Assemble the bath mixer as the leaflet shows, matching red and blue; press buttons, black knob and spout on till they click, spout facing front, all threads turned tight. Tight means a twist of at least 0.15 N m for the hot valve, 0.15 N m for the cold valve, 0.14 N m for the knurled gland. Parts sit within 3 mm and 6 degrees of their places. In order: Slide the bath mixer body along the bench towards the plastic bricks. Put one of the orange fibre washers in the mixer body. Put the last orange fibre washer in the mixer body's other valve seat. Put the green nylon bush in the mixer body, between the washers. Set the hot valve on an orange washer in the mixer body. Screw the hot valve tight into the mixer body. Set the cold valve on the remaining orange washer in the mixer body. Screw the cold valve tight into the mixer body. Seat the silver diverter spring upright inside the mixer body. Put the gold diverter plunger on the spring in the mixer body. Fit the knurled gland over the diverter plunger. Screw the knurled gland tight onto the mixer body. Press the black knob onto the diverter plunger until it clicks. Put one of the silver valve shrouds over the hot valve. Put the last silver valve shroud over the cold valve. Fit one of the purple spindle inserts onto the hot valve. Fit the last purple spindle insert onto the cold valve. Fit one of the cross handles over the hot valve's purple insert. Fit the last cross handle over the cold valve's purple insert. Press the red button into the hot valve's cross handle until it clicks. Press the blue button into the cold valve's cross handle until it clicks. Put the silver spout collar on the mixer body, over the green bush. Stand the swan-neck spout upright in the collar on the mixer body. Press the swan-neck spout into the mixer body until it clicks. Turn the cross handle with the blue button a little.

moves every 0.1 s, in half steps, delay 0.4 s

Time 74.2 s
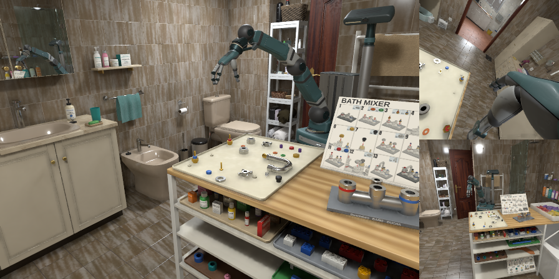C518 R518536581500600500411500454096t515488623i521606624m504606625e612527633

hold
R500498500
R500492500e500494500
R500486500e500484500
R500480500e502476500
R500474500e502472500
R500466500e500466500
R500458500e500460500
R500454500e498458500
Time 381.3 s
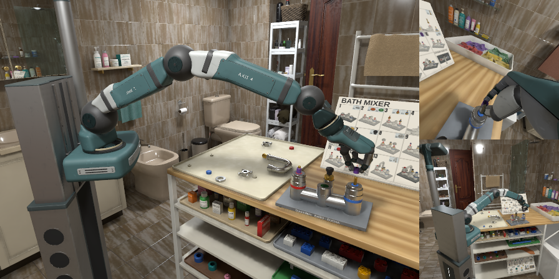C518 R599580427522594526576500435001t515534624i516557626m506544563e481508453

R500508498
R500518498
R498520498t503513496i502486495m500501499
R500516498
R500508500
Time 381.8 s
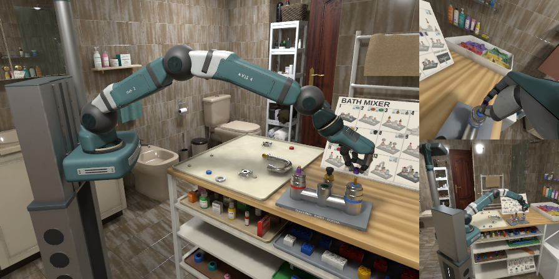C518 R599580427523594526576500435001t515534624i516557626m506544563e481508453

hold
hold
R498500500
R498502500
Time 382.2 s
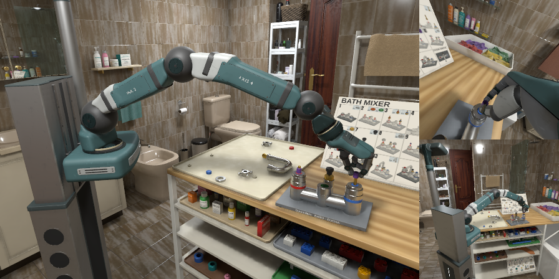C518 R599584427523594526576500435002t516534624i516557626m506545563e482510453

R500512500
R500522500
R500524500
R500518500
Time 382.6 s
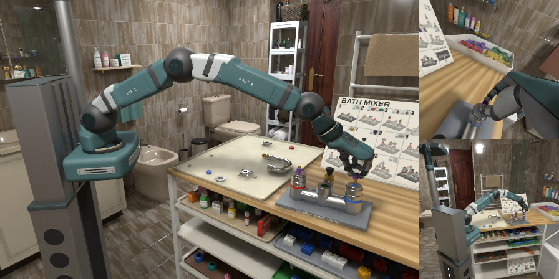C518 R599584427523594526576500435002t516534624i516557626m506545562e482510453

R500510500
hold
hold
Rt501510497i501490496
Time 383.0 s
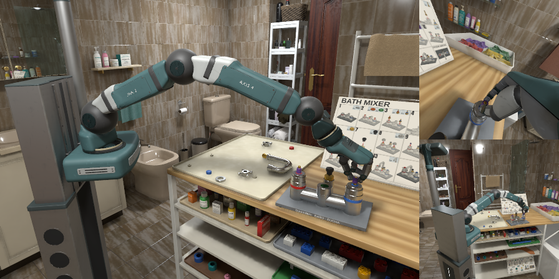C518 R599588427522594526576500435002t516534624i516557626m506545562e483511452

Rt500503499i500496499
Rt500499500i500501500
Rt500497500i500503500
Rt500495500i500505500
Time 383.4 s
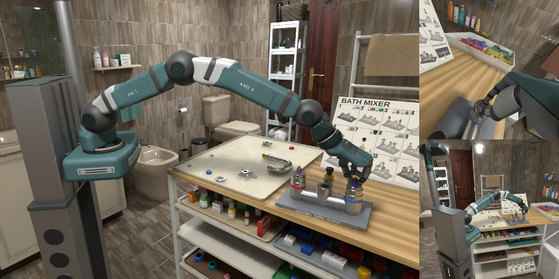C518 R599589427523594526576500435002t516534624i516557626m506545562e483512452

Rt500487500i499515499m500499505
Rt500490500i499513500m500499504
Rt500494500i500508500m500499508
Ri500502500m500500506
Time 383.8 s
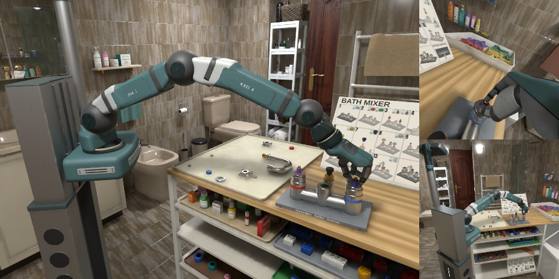C518 R599589427523594526576500435005t516532624i516559626m506545562e483512452

Rm500500506
Rm500500504
hold
hold
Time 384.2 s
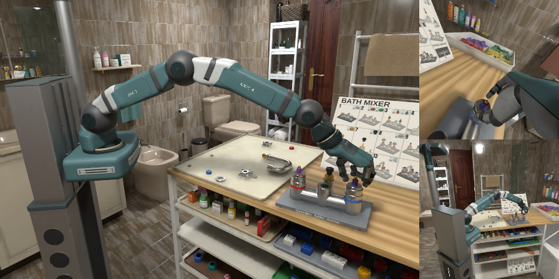C518 R599589427522594526576500435021t516522624i515572625m506544567e483512452

hold
R500494502
R497474506500498500500
R496454518498494500500
R489450549492484501500
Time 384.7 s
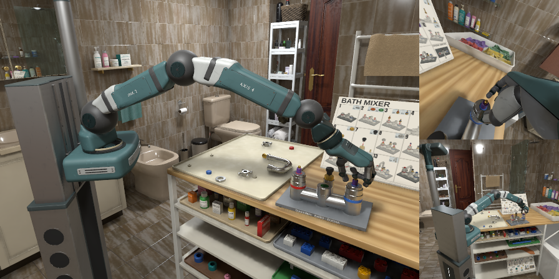C518 R599589427522594526576500435021t515522624i515572625m506544574e483512452

R484460583488474503500
R478478604486468503500
R477492608484466502500
R477498608484466502500
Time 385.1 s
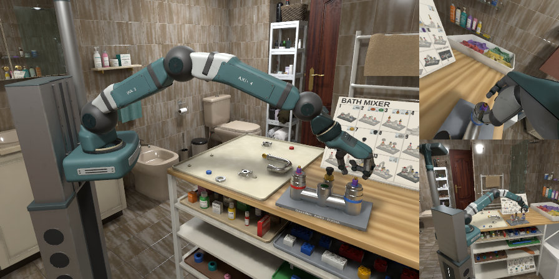C518 R598583429522594525578499437021t515522624i515572625m506544574e482509453

R479498608486466503500
R479498610486466503500
R477500610486466503500
R477500608484464500500
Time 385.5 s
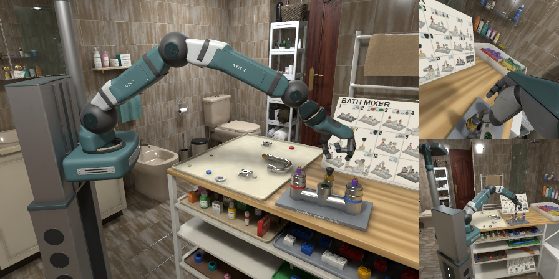C518 R594579449515597519590494457021t516522624i515572625m506544574e477499461

R477502608484464500500
R477502608486466501500
R477506608486466499500
R477510606486466499500
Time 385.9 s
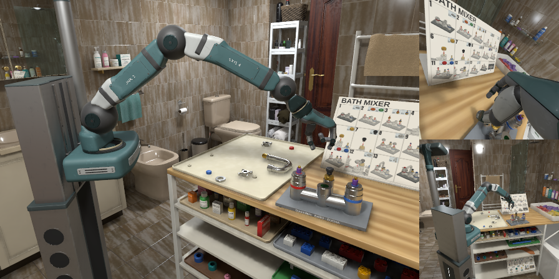C518 R589579471510599511598492480021t516522624i515572625m506544574e474494470

R477512606486466499500
R475514606486466497500
R475518606484464496500
R476520604484464496500
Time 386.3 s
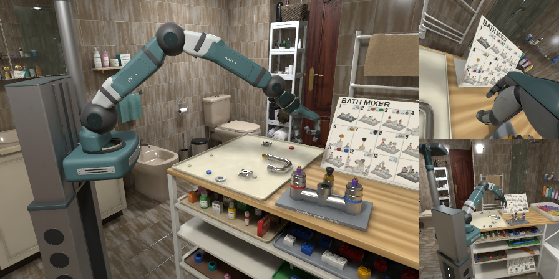C518 R585580492509600502599490507021t516522624i515572625m506544574e472492478

R476524604486466497500
R474528604486466495500
R473530606486466495500
R473530606486466495500
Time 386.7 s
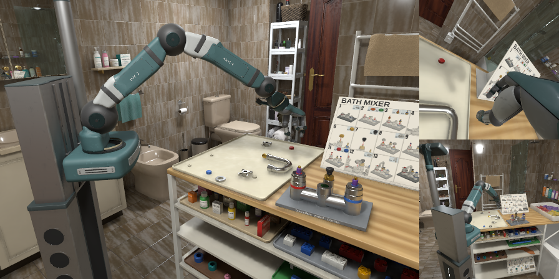C518 R580583513512599493594491533021t516522624i515572625m506544574e471492486

R473532606486466495500
R473532606487466493500
R474532604487466493500
R471532606487466491500
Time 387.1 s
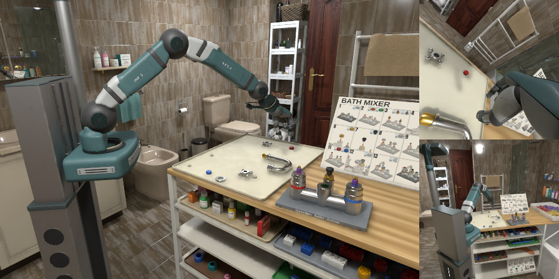C518 R575589534518598487583492555021t516522624i515572625m506544574e472495495

R471532606487466491500
R472532604487468491500
R475532594489470493500
R481532566492480495500
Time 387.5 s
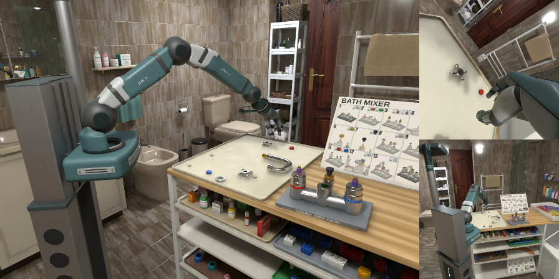C518 R571595555526595482566496575021t516522624i515572625m506544574e472501504

R488530535496490496500
R495518514500496498500
hold
hold
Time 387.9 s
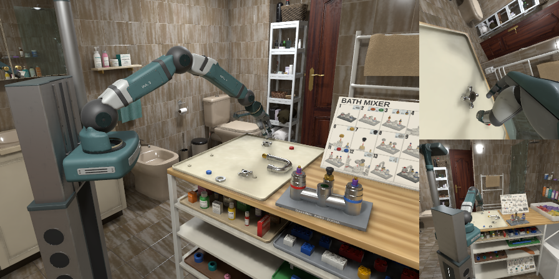C518 R566602575536591481548500588021t516522624i515572625m506544574e472509514

hold
R500500500
hold
hold
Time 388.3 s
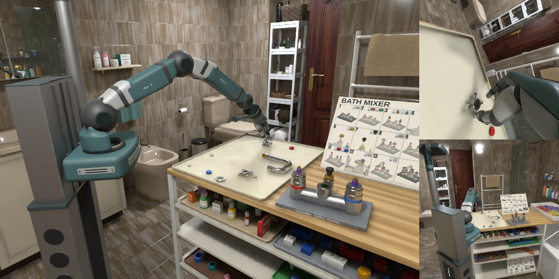C518 R565605578537591481545500589021t516522624i515572625m506544574e473512517

R500514498498496496500
R500528496497492492500
R500536498
R500534498
R500520500
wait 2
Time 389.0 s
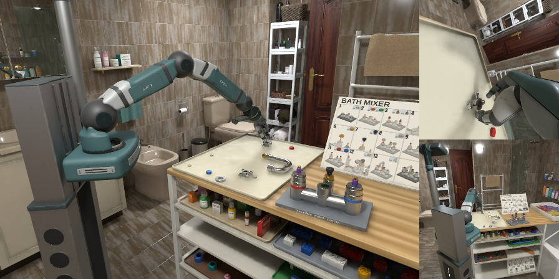C518 R566608577540590481543500590021t516522624i515572625m506544574e473513517

hold
Rt500505500i500496500
hold
Ri500496500
Rt500504500i500495500
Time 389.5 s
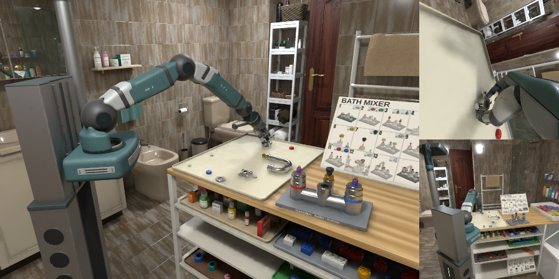C518 R566612577541589481542500591021t516522624i515572625m506544574e474516518

hold
Rt500504500i500495500
Rt500501500i500498500
Rt500505498i501494498m500500498
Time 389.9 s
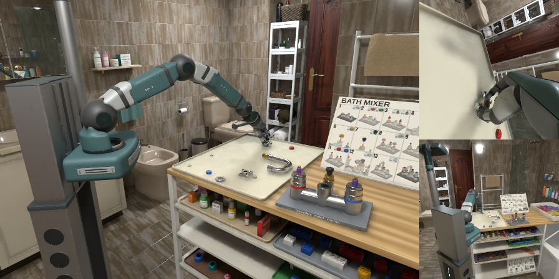C518 R566612577541589481542500591015t516526624i516568625m507544574e474516518

Rt500507498i501493498m500500497
Rm500500497
Rt500509498i500493498m500500497
Rm500500497
Rm500500497
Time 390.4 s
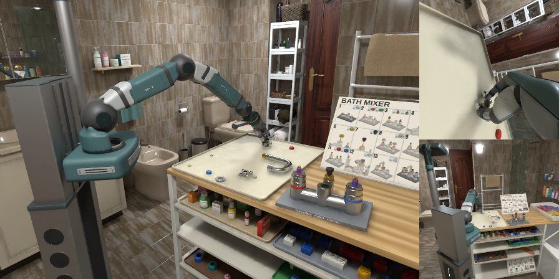C518 R566612577541589481542500591012t516527624i516565625m507544573e474516518

hold
Rm500500497
R499488494
R500466482500502500500
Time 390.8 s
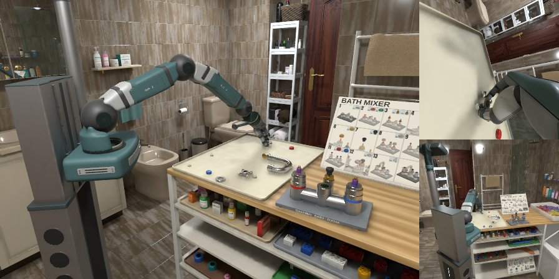C518 R566612577541589481542500591011t515528624i515565625m507544569e474516518

R500454458500506500500m500500497
R501458426500510500500
R502468402500512500500
R503472390500514500500m500501499
R503472390500516502500
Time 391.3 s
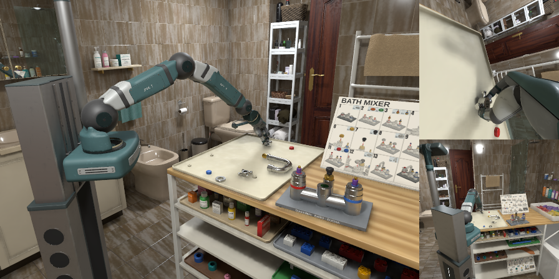C518 R566610576541589481542500591011t515528624i515565625m507544566e473513517

R503474390500516502500
R505474388498516502500
R505474388498516500500
R505472388500518500500
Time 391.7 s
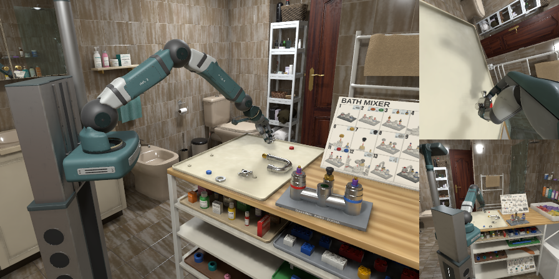C518 R565602558540589478550499587011t515528624i515565625m507544563e471502508

R503474388500518500500
R503474388500518502500
R505474388500518502500
R505474388500520500500
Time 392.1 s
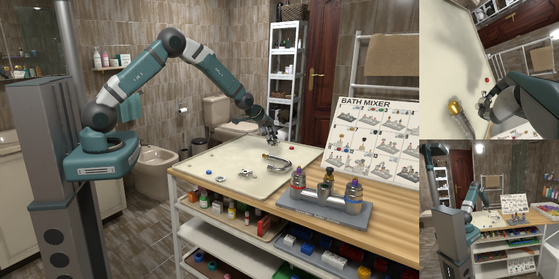C518 R566597536537589473560500580011t515528624i515565625m507545563e468493498

R503474388500520500500
R503472388498520500500
R503474386498518502500
R503474386498520500500
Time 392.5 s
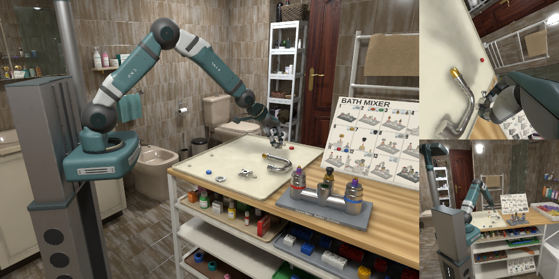C518 R566591513533589469570500572011t515528624i515565625m507545563e465487489

R505474388500520500500
R503474388500520500500
R503474386500520500500
R503474388500520500500
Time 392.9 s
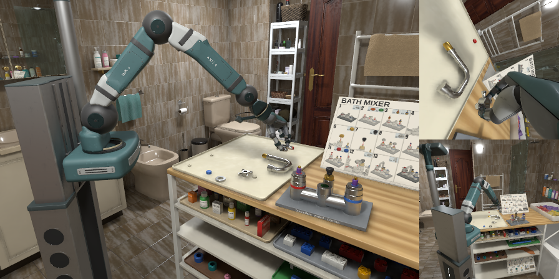C518 R566586491528589464579500561011t515528624i515565625m507545563e462483480

R503476392500518500500
R503488412498514500500
R500506444500510500500
R499516472
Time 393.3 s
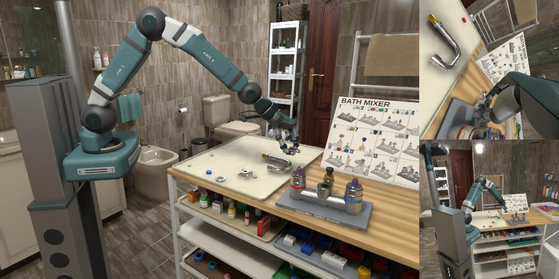C518 R566581468523589461587500549011t515528624i515565625m507545563e460480473

hold
R500502496498500500500
hold
hold
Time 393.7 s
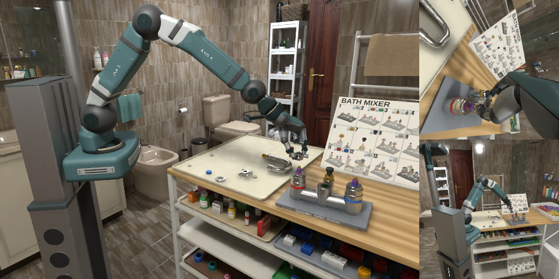C518 R566579451518589459592500540011t515528624i515565625m507545563e459481467

hold
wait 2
R502506500502502504500
R502514500503502506500
R502520500
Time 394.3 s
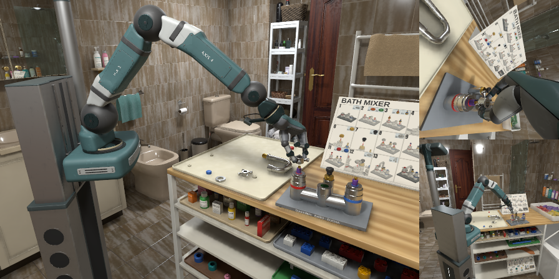C518 R566580449518589458592500539011t515528624i515565625m507545563e460481467

R500520500
R500518500
R500516500
R500512500
hold
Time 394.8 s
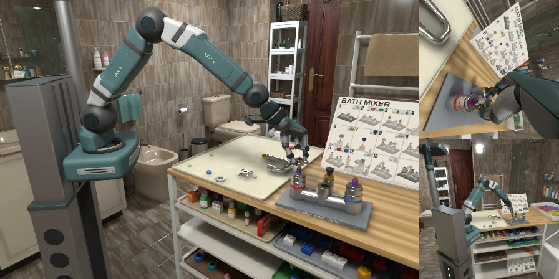C518 R566583449515590459592502538011t515528624i515565625m507545563e462482466

hold
hold
R500504500
R500512500
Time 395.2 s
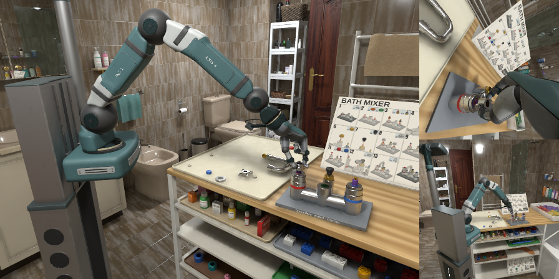C518 R566586449515590459592502538011t515528624i515565625m507545563e463484466

R500514500
R500512500
hold
R500502500
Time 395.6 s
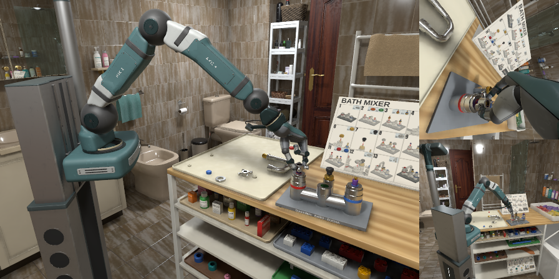C518 R567587449515590459592502538011t515528624i515565625m507545563e463484466

hold
hold
R500500500506506501500t502508499
R502498500512514501500
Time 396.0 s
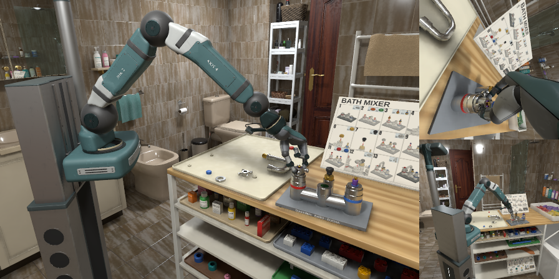C518 R567589449515590459592502538011t515528624i515565625m507545563e465485466

R502498498518520502500
R502498496522526504500
R503498494523528506500
R502500496522528506500
R502500496518522504500
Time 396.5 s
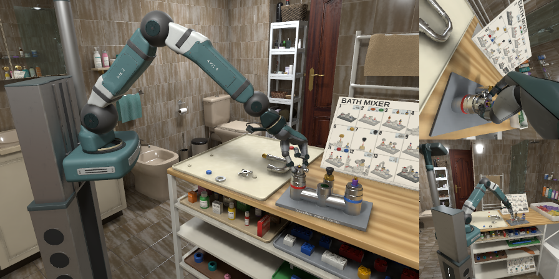C518 R567589450513592462594501534011t515528624i515565625m507545563e465485466

R502500498514518501500
R500500498
hold
hold
